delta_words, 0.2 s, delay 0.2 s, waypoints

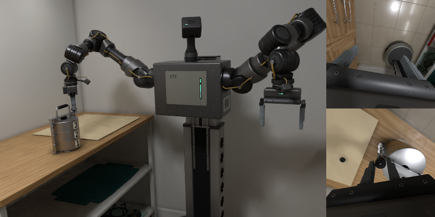R -488 318 1627, 1 100 0, 32 0 -95, 30. L 382 286 1014, 0 100 0, -89 0 45, 110. Base. Camera 1368, -1 21 98, 100 4 0

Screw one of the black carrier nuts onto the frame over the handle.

R down 2 near 2 cw 7 open 4 L up 1 B500500500
